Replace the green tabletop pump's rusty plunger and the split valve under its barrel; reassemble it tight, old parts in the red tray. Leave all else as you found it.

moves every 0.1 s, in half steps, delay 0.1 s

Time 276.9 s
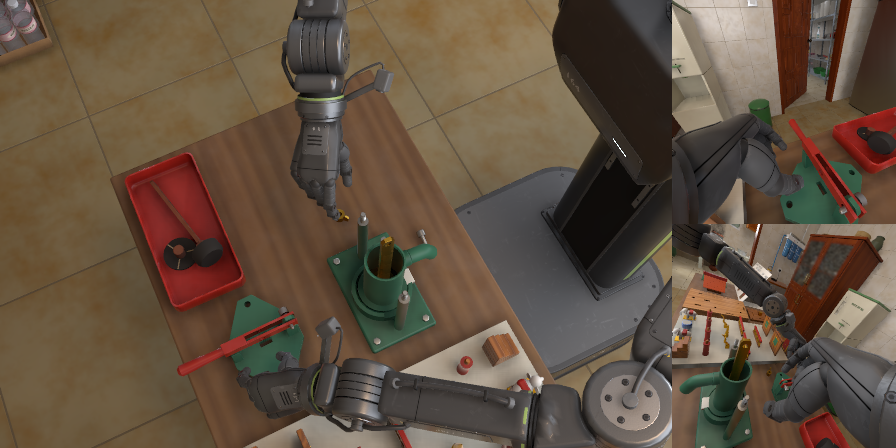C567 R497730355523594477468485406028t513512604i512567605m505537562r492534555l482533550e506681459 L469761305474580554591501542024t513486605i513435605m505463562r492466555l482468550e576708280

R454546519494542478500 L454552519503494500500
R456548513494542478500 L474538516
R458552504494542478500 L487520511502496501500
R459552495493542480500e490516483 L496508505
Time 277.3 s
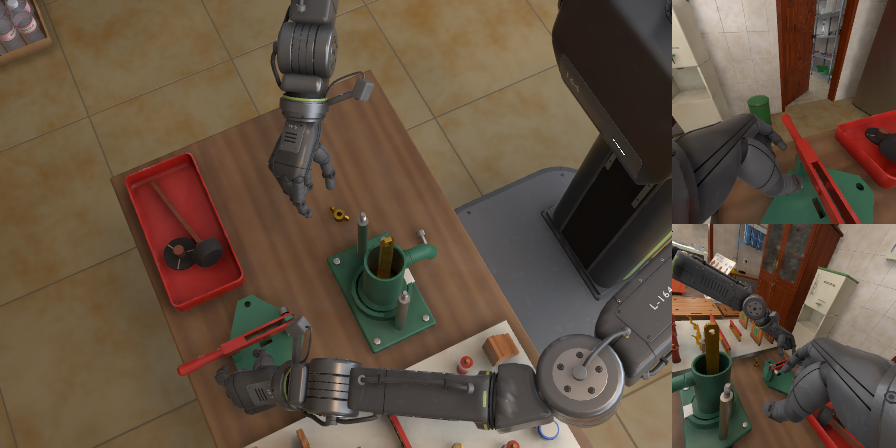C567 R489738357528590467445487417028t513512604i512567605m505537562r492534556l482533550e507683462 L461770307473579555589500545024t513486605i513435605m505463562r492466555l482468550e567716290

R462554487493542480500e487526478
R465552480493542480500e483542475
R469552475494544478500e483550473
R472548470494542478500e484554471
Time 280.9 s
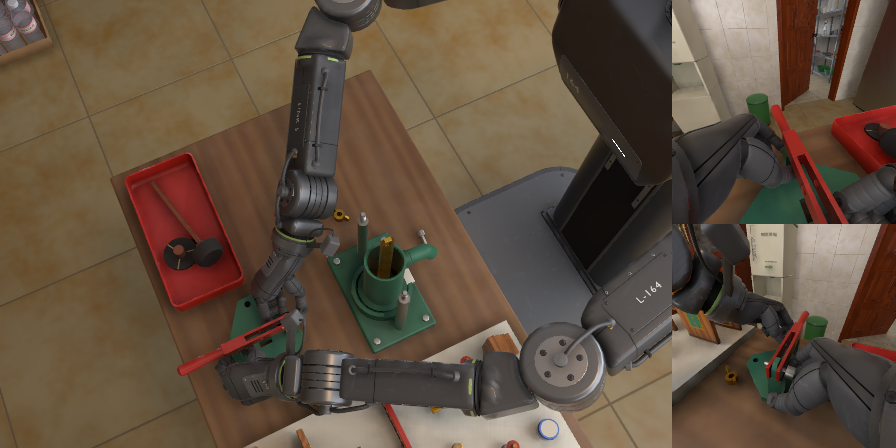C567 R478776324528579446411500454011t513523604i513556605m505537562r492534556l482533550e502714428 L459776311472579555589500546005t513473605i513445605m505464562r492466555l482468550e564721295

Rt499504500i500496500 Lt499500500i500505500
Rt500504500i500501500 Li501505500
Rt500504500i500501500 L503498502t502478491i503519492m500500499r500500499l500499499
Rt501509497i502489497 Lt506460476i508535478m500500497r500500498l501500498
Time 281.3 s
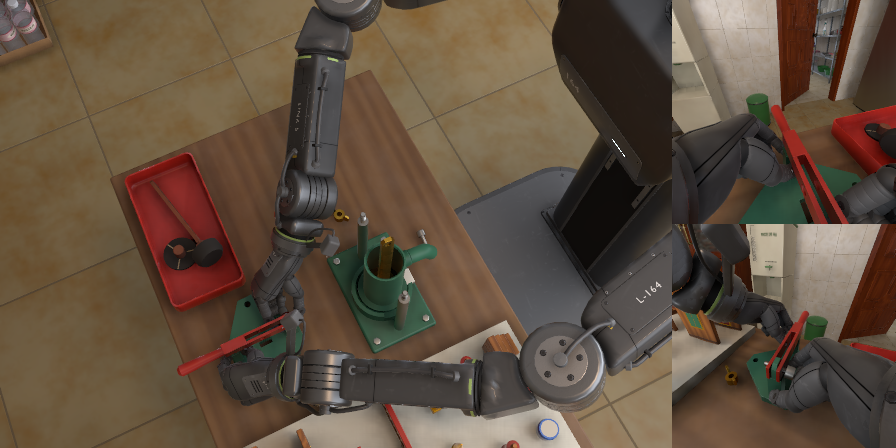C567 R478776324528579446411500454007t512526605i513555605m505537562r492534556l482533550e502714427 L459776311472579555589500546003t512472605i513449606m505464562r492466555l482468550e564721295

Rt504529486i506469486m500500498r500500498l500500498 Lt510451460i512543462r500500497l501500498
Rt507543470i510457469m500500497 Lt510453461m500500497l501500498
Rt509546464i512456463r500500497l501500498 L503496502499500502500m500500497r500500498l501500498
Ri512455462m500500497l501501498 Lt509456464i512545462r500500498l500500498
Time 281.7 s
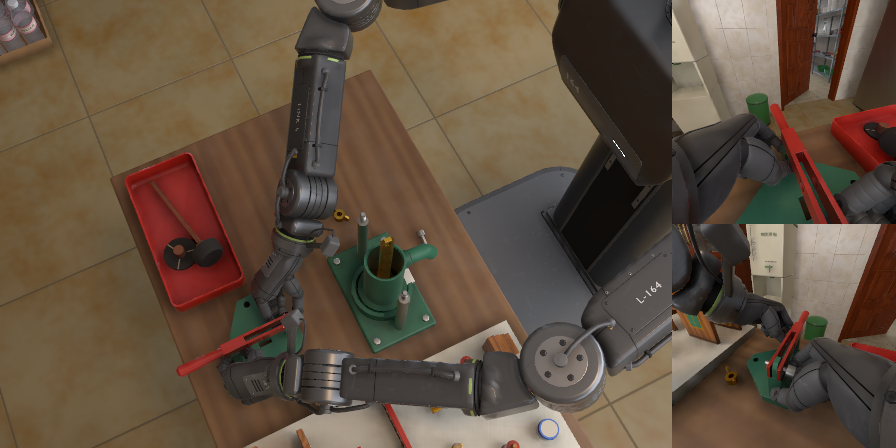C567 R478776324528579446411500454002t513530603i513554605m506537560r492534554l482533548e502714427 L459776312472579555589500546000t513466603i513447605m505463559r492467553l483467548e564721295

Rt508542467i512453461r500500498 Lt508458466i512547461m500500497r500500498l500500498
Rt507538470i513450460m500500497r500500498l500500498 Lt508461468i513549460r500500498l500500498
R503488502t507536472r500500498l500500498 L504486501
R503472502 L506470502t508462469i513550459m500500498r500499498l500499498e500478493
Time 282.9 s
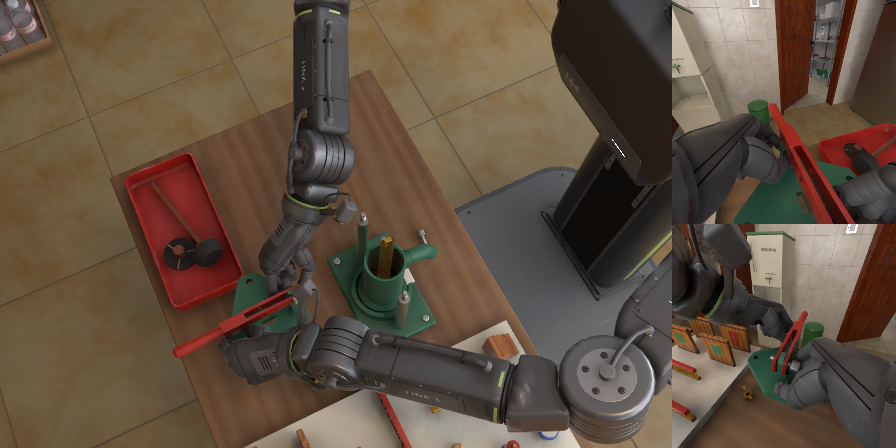C567 R484750327527579445410500455000t512536601i512560604m506538553r492535548l482535543e500701435 L465751314472579555589500545000t513462602i512443604m505462552r492465548l482465543e570702285

R552390523e507434525 L554386525
R556392526500502500500t508534474i514447459r499501499e508440526 L557386527e538440478
R560396526e511442525 L560388529e543442479
R563398529e513444527 L564392532500504500500e543444482
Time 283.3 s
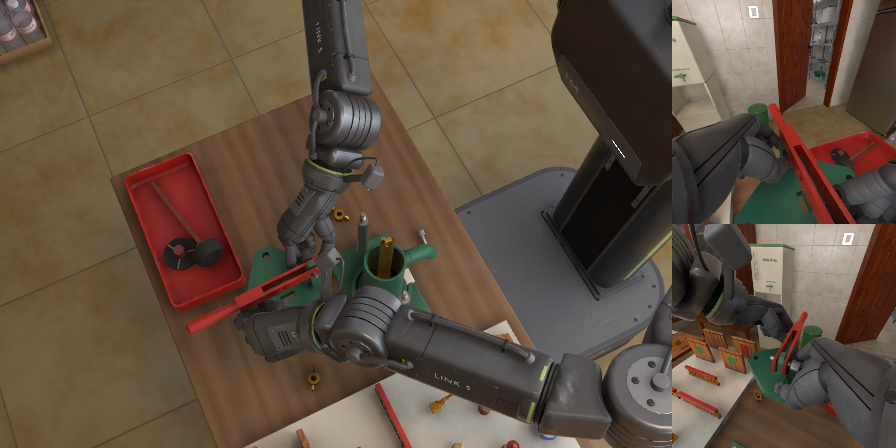C567 R492733331527579445410500456000t512536601i512560604m506538553r491535547l482535543e501690440 L473734318473579555590500544000t513462602i512442604m505462552r491464547l482465543e577691280

R568402532e514446525 L568398532e545450483
R574408534500500500500e516448526 L574402534t507464471e546454484
R580418536e517454525 L579412538500504500500e549458484
R583432539501502498500e516458522 L585426540e551464485
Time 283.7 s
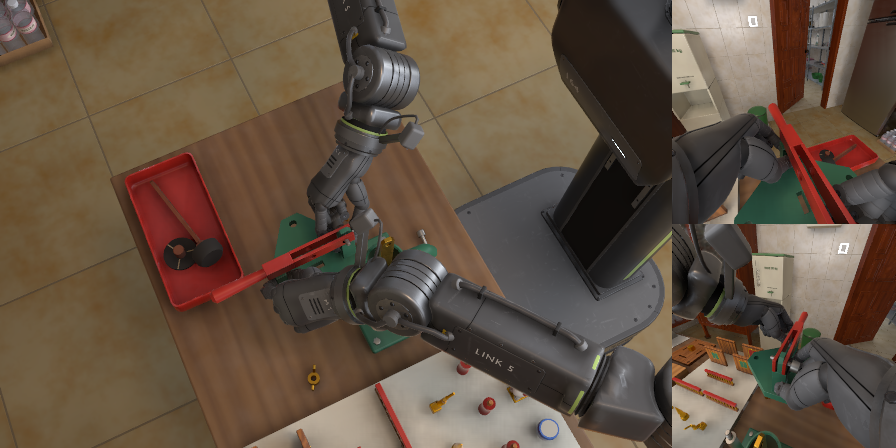C567 R503717336526579444410499457000t512536601i512560604m506538553r491536547l482535543e503681445 L484718323473579555590500544000t513462602i512442604m505462552r491464547l482465543e584682277

R583454539e513468519 L585448540e548474485
R580476536e509478514 L580472536e543486485
R571502532500500500500e504492508 L570496534e535498486
R557524527e499504504 L559520528500504500500e527508487
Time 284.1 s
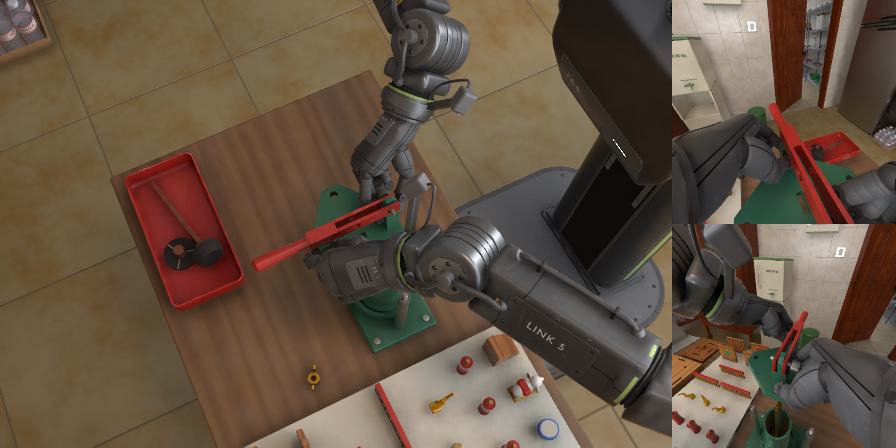C567 R516710342526579444409500458000t512536601i512560604m506538553r491536547l482535543e506675449 L497711330474579555590500543000t512462602i512442604m505462552r491464547l482465543e593677274

R542534521 L543530519e518514489
R525536513 L526532512e509516491
R514526508 L515522506e500512497
Rt508534475 Le498506499
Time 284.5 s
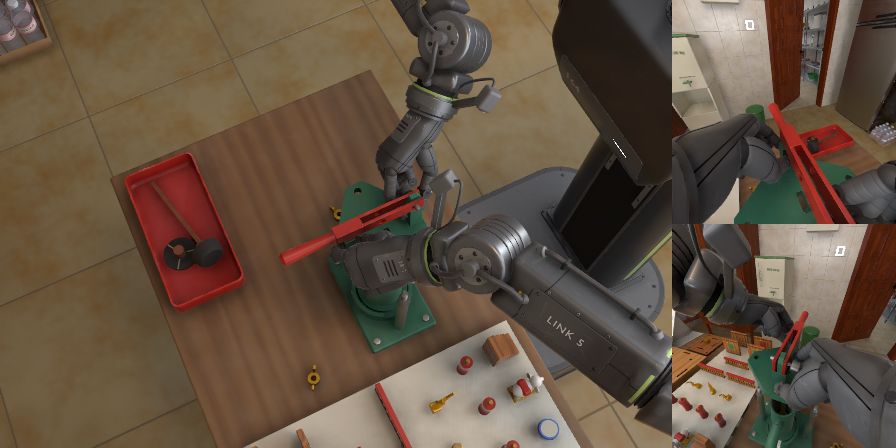C567 R523716344525579444409499458000t512536601i512560604m506538553r491536547l482535543e505676449 L503716332474579556591500542000t512462602i512442604m505462552r491464547l482465543e597679272

hold
R503498502 L503496502
hold
hold
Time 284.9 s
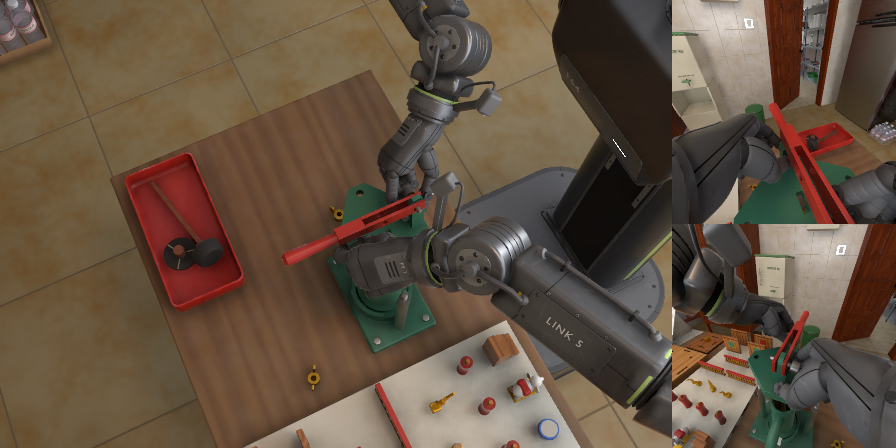C567 R523717345526579444409500458000t512536602i512560604m506538553r491536547l482535543e505677449 L504718333475579556591500542000t512462602i512442604m505462552r491464547l482465543e597680272

hold
Lt507464472
R505498504502502501500 L506494502500502503500
R509500504502502504500 L509496504502502504500
R511500505504504505500 L512496504504504505500
R512500504504504505500 L512496504504504505500
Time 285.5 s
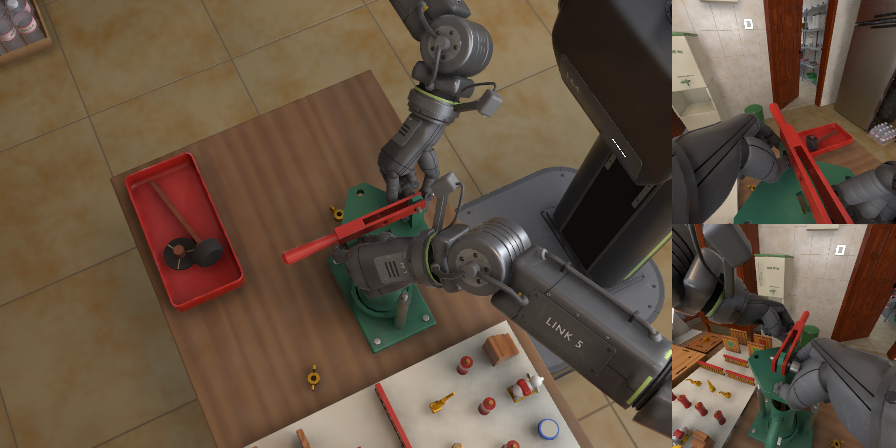C567 R523718345525579444409499459000t512536602i512560604m506538553r491536547l482535543e505677448 L504718333474579556591500541000t512462602i512442604m505462552r491464547l482465543e597680272

R512500504504502505500 L512496504504504505500
R512500504504502505500 L509496504504504505500
hold
R505498504t507534475 L505496504
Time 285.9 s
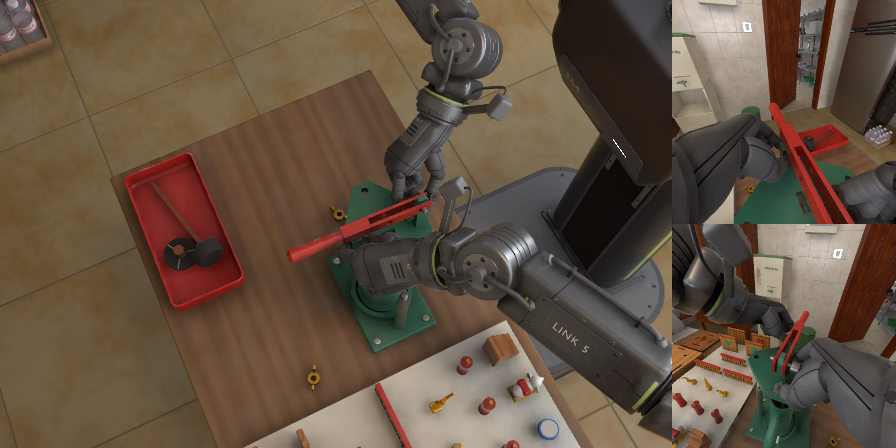C567 R525718345521581446408497460000t512536602i512559604m506538553r491536547l482535543e505676446 L505718334473577558592502539000t512462602i512442604m505462552r491464547l482465543e598682271

R503502502 L503500502
R503506502 L503504502
R502510504 L504508501
R502510504 L504508501
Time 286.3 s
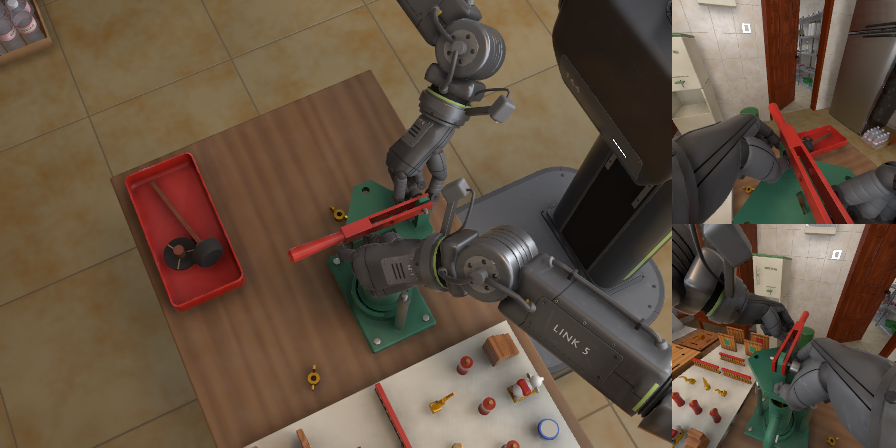C567 R525719345520582446408497460000t512536602i512560604m506538553r491536547l482535543e505676446 L505719334473576559592502539000t512462602i512442604m505462552r491464547l482465543e599682271

R502510504 L504508501
R503510502 L503508502
R503510502 L503508502t508465473i514551459
R503512502 L502508501
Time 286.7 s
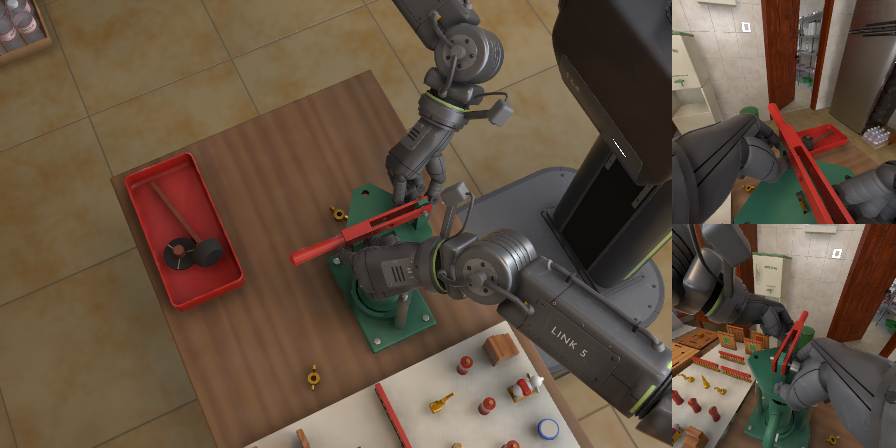C567 R525721345520582446408497460000t512536602i512559604m506538553r491536547l482535543e504677445 L505721334473576559592503539000t512462602i512442604m505462552r491464547l482465543e598684270

R500512503 L503508500
R500510503t507533476 L503508500
R500510503 L503508500500498500500
R503510502500498500500 L504508501
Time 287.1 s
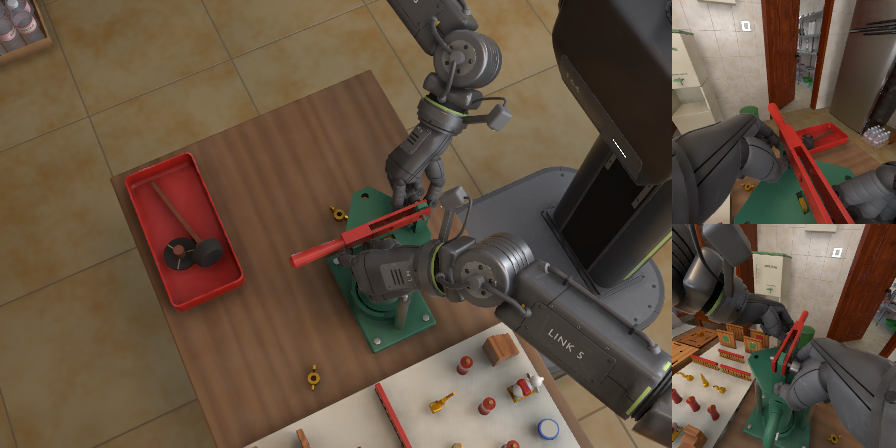C567 R525724345520582446408497460000t512536602i512559604m506538553r491536547l482535543e504679445 L505723334473576559592502539000t513462602i512442604m505462552r491464547l482465543e598685270

R503512502 L504508501
R502510501 L503508500
R500510503 L503508500e496502502
R500510503 L503508500e496502502
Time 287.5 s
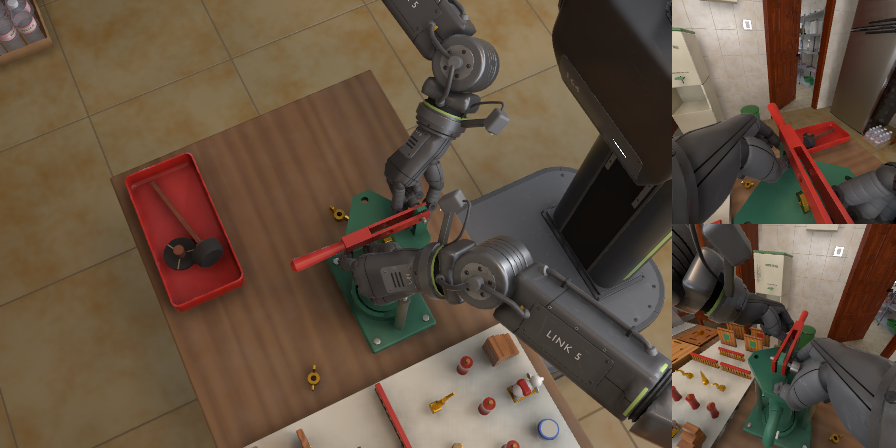C567 R525726345521582446409497460000t512536602i512559604m506538553r491536547l482535543e503681445 L505726333473576559592502540000t513462602i512442604m505462552r491464547l482465543e598686270

R500512503 L502508501e497502500
R502512501 L502508501e493506502
R502512501500498500500 L502510501499498502500e494506501
R502510501 L504510501
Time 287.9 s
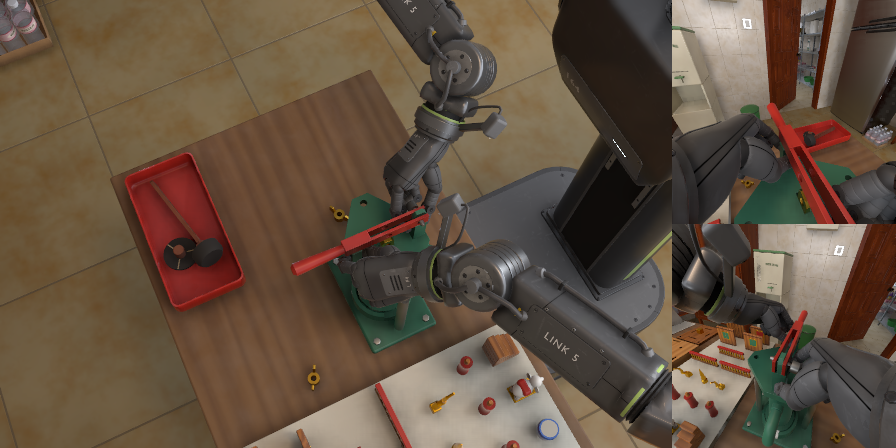C567 R525728345521582446409497460000t512536602i512559604m506538553r491536547l482535543e503682445 L505728333473576559592502540000t513462602i512442604m505462552r491464547l482465543e597687270

R502510504 L504508501
R502510504 L504508501
R502510504e499504502 L504508501500500500500
R503510502e500504497 L504508501
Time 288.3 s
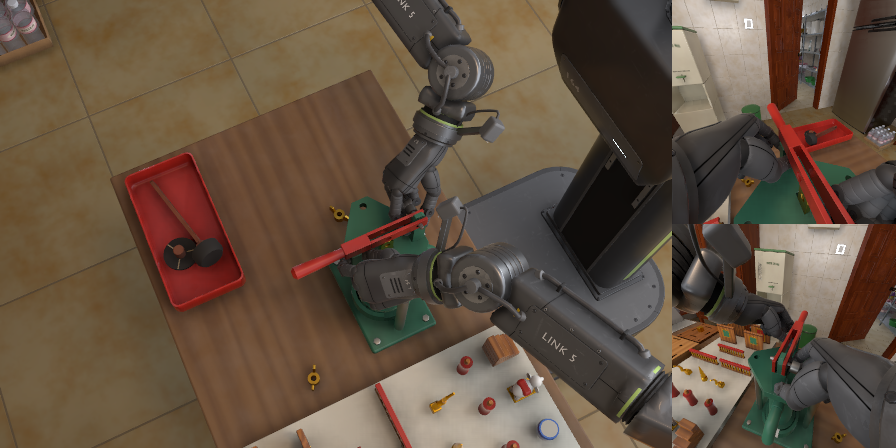C567 R524731345521581446409497459000t512536602i512559604m506538553r491536547l482535543e502684444 L505730333472576558591503541000t513462602i512442604m505462552r491464547l482465543e597688270

R503510502e500504497 L504508501
R503510502e497508500 L503508502t507465474i514551458
Re498506499
R502502504
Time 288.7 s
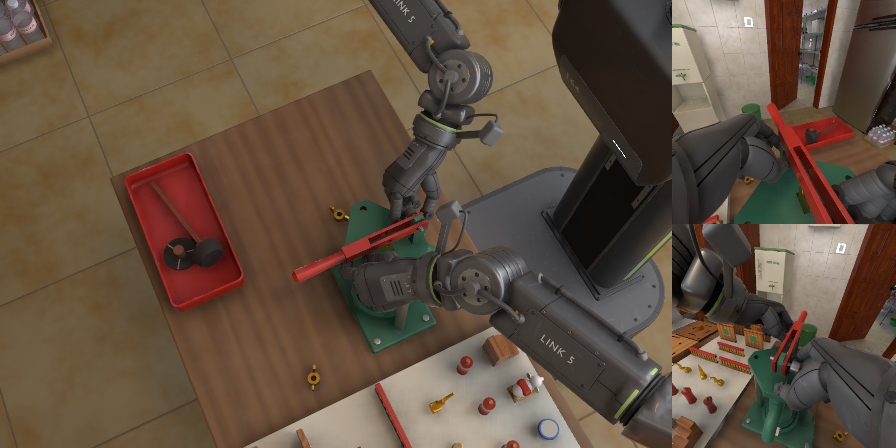C567 R525733345521581446409497459000t512536602i512559604m506538553r491536547l482535543e502685444 L505733333472576558591503541000t513462602i512442604m505462552r491464547l482465543e597690270

hold
Rt507533477i514448458
hold
hold
hold
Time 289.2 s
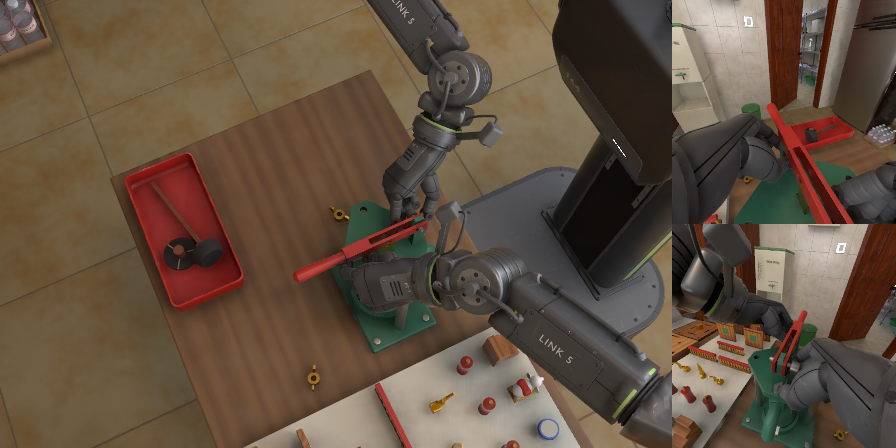C567 R524734345521582446409497459000t512535602i512559604m506538553r491536547l482535543e502685444 L505733333472576558591503541000t512463602i512443604m505462552r491464547l482465543e597690270

hold
R503496502498500499500 L503494500498500499500
R502496501497500498500 L503494500497500498500
hold
R502498504497500498500 L502496501497500498500
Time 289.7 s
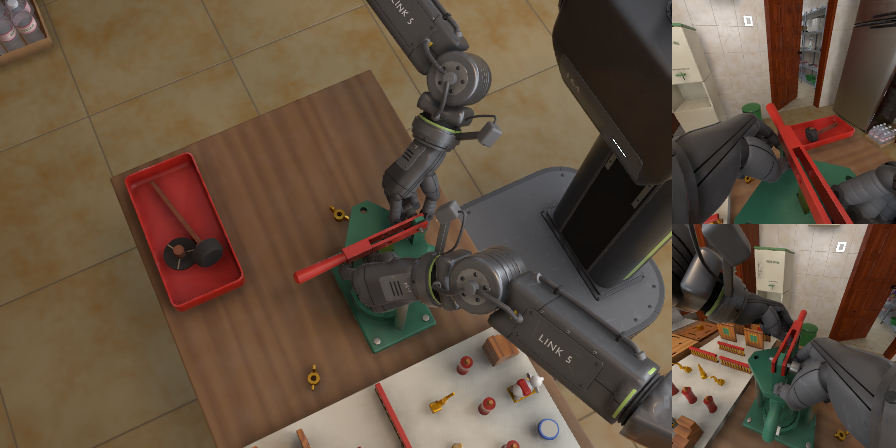C567 R524734345522581445409497459001t512535602i512559603m506538553r491536547l482535543e502686444 L505733333472577558591502541000t512463602i512443604m505462552r491464547l482465543e597690270

R502502504 L503500502
R504506505 L503504502
R504510505 L503508502
R502510504 L503508502
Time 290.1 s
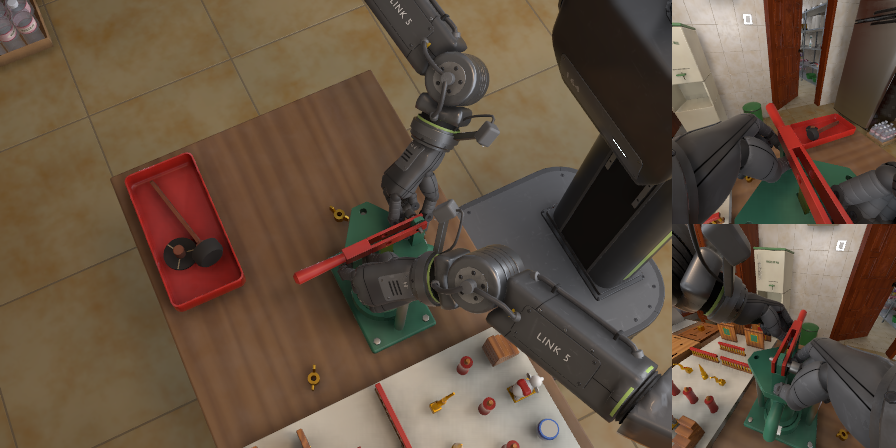C567 R524735345523580445409498459001t512535602i512559603m506538553r491536547l482535543e502687445 L505734333473578557591502541000t512463603i512443604m505462552r491464547l482465543e596689270

R503510502502500501500 L503508500502500501500
R503508502 L503508500
R503508502503500502500 L503508500503500502500
R503508502 L504508501
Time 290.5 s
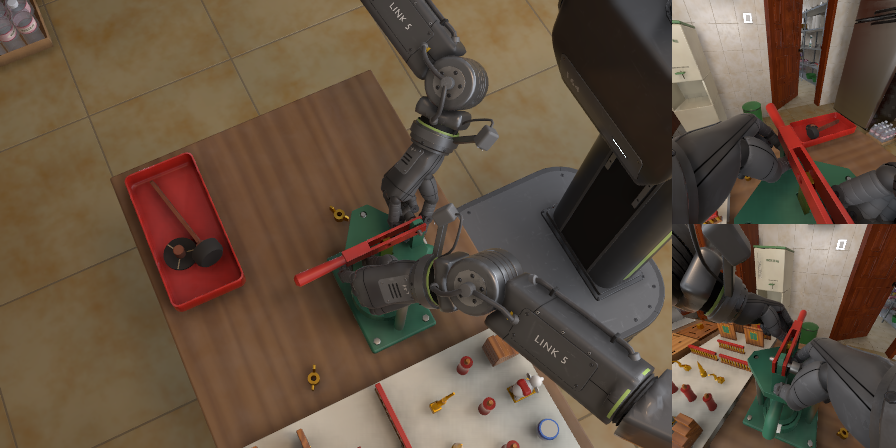C567 R524737345523580445409498459000t512535602i512559603m506538553r491536547l482535543e501688444 L505736333473577557591502541000t512463603i512443604m505462552r491464547l482465543e596691270

R503508502 L504508501
R503508502502500501500 L504508501
R503508502 L503508500
R503508502 L503506500
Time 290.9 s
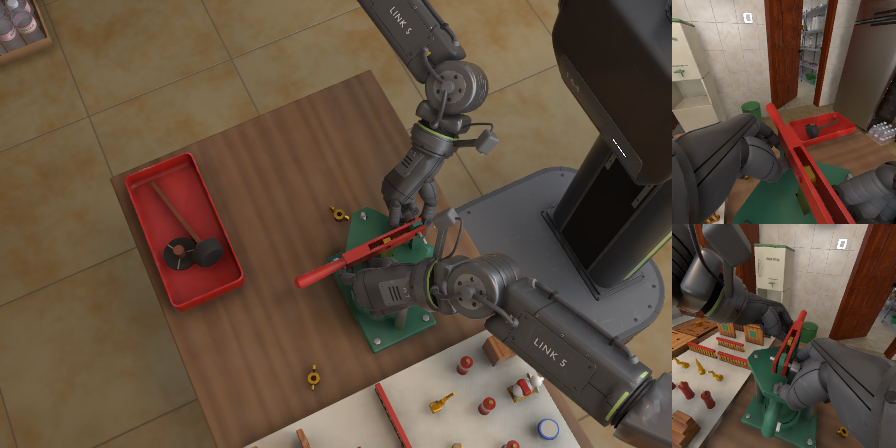C567 R524739345522581446409497459000t512535602i512559603m506538553r491536547l482535543e501689444 L505738333472577558591502541000t513463602i512443604m505462552r491464547l482465543e596693270

L503504500502500501500
hold
R502496501 L503496500500500500500
Rt506532478
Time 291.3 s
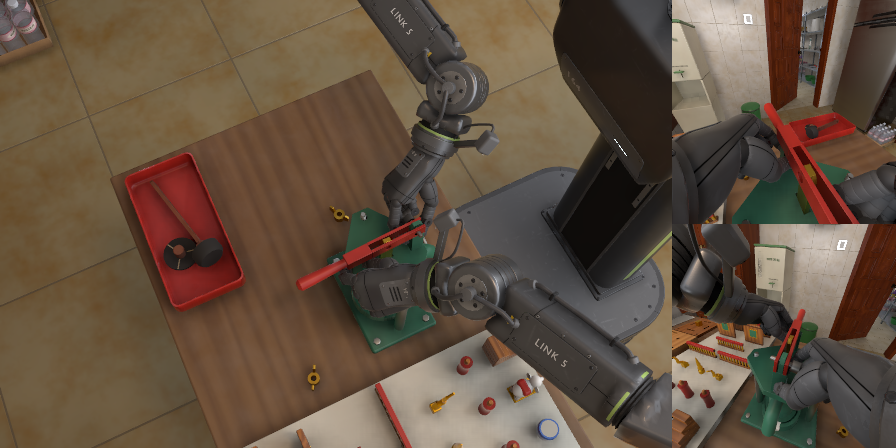C567 R525739345522581446409497459000t512536602i512559603m506538553r491536547l482535543e501690443 L505739333472576558591503541000t513462602i512443603m505462552r491464547l482465543e596694269

hold
L503496500
hold
Lt505465474
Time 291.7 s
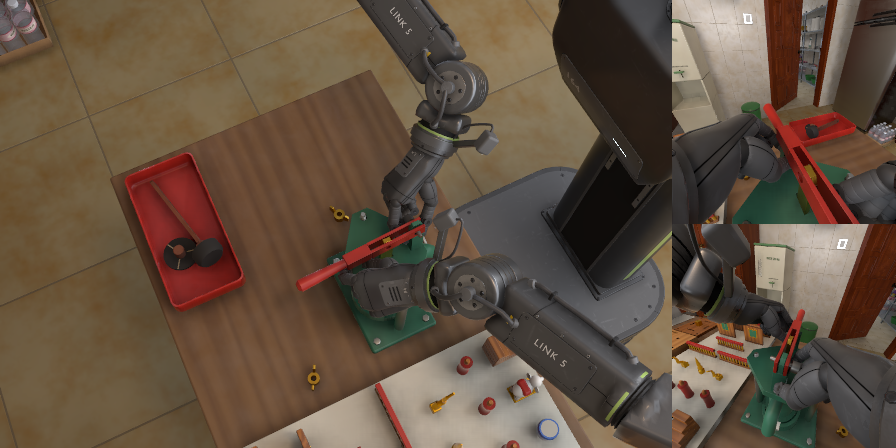C567 R524739345522581446409498459000t512536602i512559603m506538553r491536547l482535543e501690444 L505739333472577558591502541000t513463603i512443603m505462552r491464547l482465543e596694269

hold
R504498501502500501500 L504496501502500501500
R504498501503500502500 L506498499504500501500
R506500499505500504500 L506500499506500502500
R504502501 L506502499
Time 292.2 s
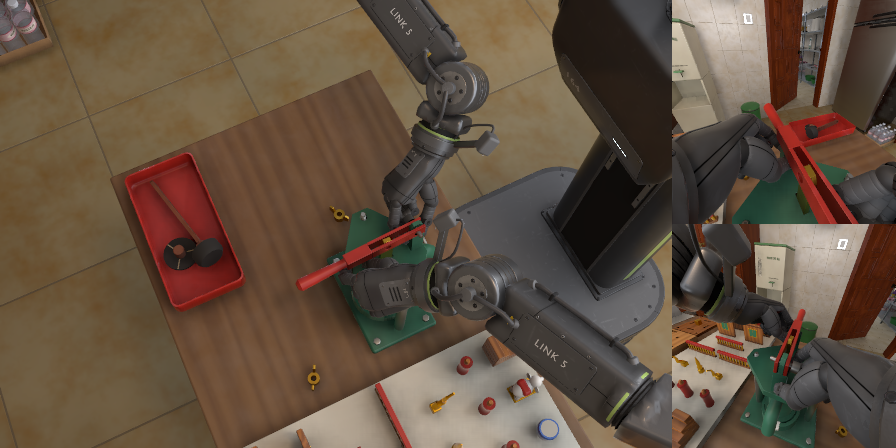C567 R525739345522582447409497459000t512536602i512559603m506538553r491536547l482535543e501690443 L505738333472576559591502541000t513462602i512443604m505462552r491464547l482465543e596694269

R504506501 L504506498
R504508501 L504508498
R503508500 L504508498
R503508500 L504508498500500500500
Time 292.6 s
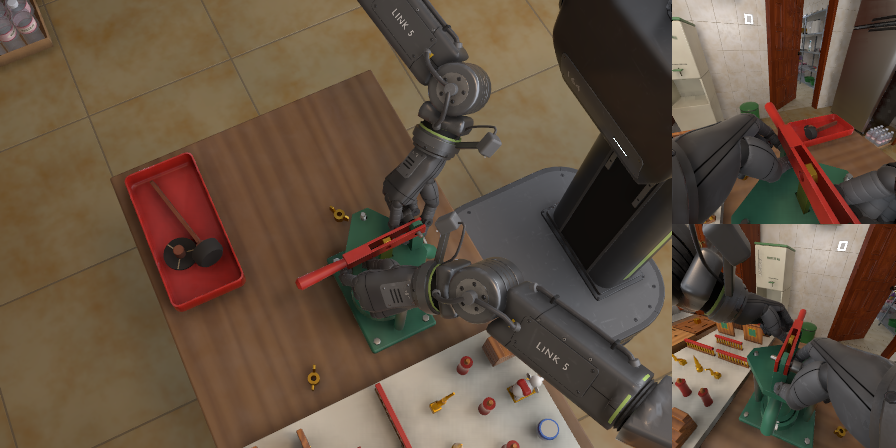C567 R525739345521583448409497459000t513536602i512560603m506538553r491536547l482535543e501689442 L505739333471575560591503541000t513462602i512442603m505462552r491464547l482465543e597695269

hold
hold
L503508500t504466475i513551457
hold
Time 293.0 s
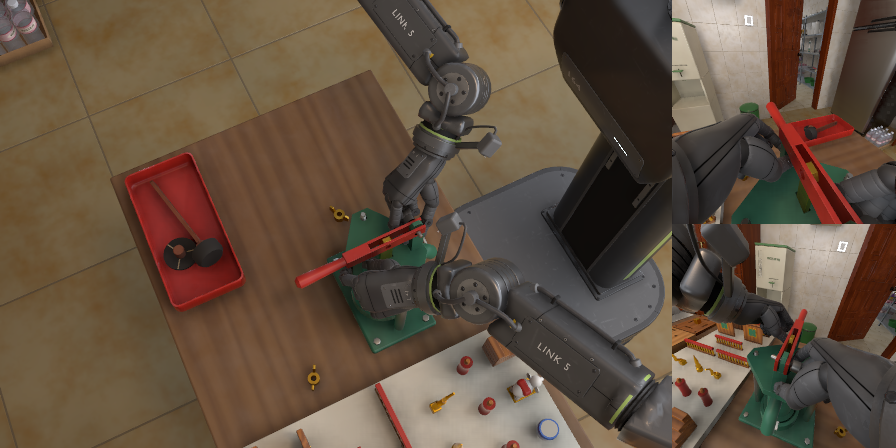C567 R525739345520583448409496459000t513536602i513560603m506538553r491536547l482535543e501690442 L505739333471574560591503540000t514462602i513442603m505462552r491464547l482465543e597695269

hold
hold
hold
hold
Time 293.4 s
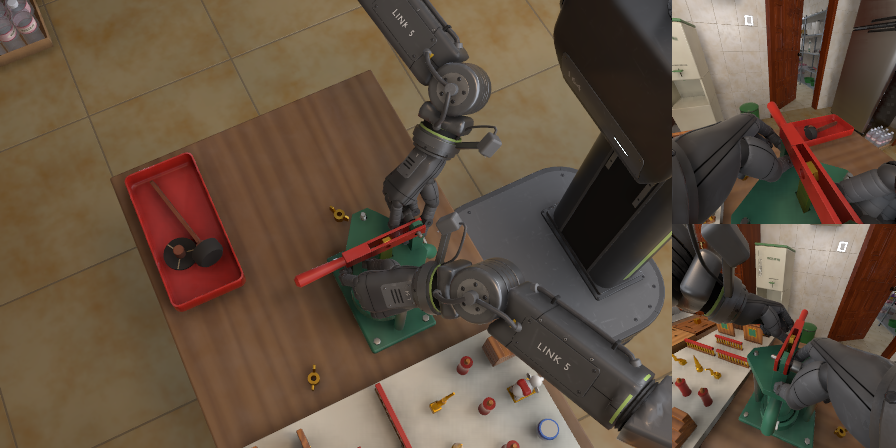C567 R525739345520583448409496459000t513536602i513560603m506538553r491536547l482535543e501690442 L505739333471574560591503541000t514462602i513442603m505462552r491464547l482465543e597695269

hold
hold
hold
hold
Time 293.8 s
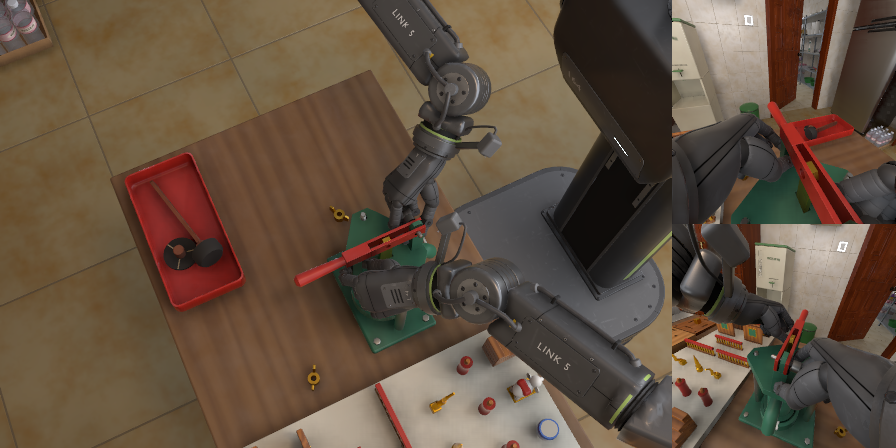C567 R525739345520583448409496459000t513536602i513560603m506538553r491536547l482535543e501690442 L505739333471574560591503541000t514462602i513442603m505462552r491464547l482465543e597695269

hold
hold
hold
hold
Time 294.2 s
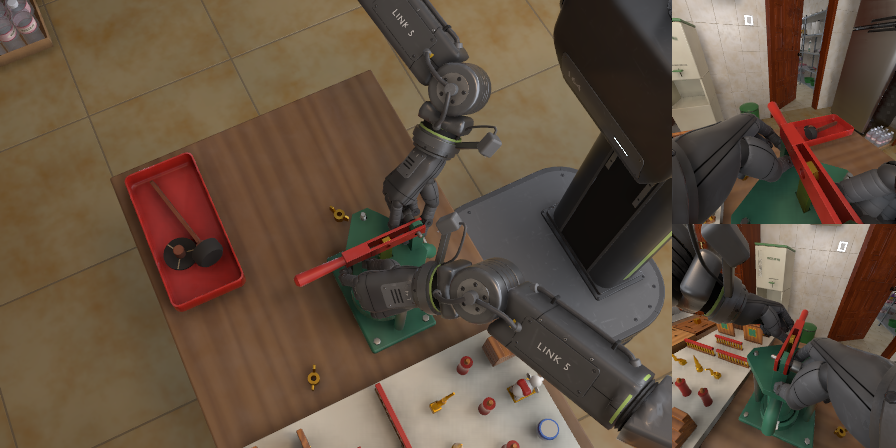C567 R525739345520583448409496459000t513536602i513560603m506538553r491536547l482535543e501690442 L505739333471574560591503541000t514462602i513442603m505462552r491464547l482465543e597695269

hold
hold
hold
hold
hold
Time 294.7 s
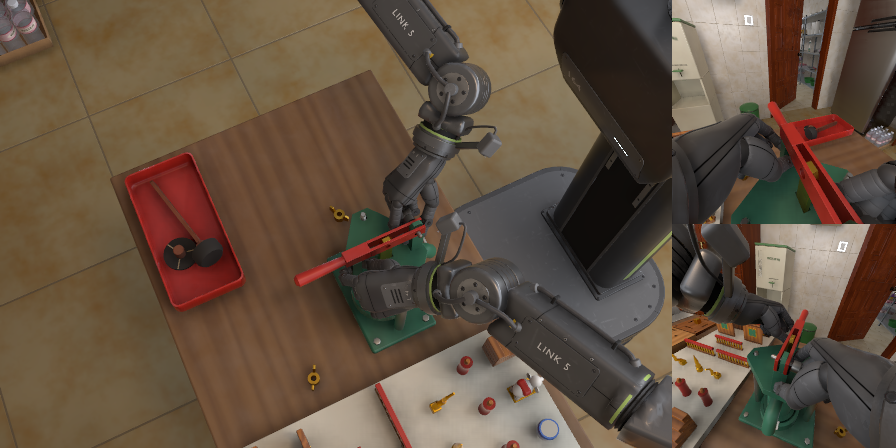C567 R525739345520583448409496459000t513536602i513560603m506538553r491536547l482535543e501690442 L505739333471574560591503541000t514462602i513442603m505462552r491464547l482465543e597695269

hold
hold
hold
hold
